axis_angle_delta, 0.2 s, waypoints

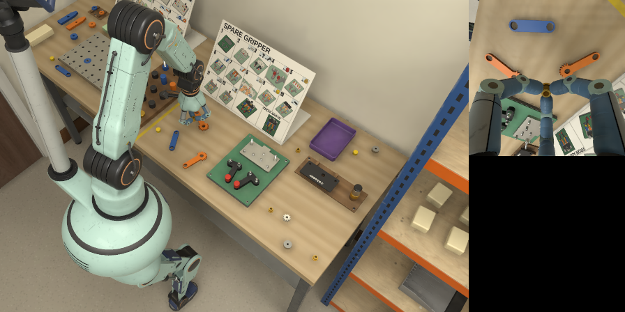R 348 68 106, -1 1 -100, 100 3 -1, 12, tips 0 -14 133, 11 7 133, -12 7 133. Base. Camera -305 -655 1322, 43 35 -83, 64 -77 0

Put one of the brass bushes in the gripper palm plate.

position: 1.9 -6.6 0.0; rotation: -0.56 -0.46 0.69 0.7; gripper: 0.0; thumb: 0.0 0.6 -0.4; index: -0.7 -0.4 -0.5; middle: 0.8 -0.4 -0.6
base: 0.0 0.0 0.0
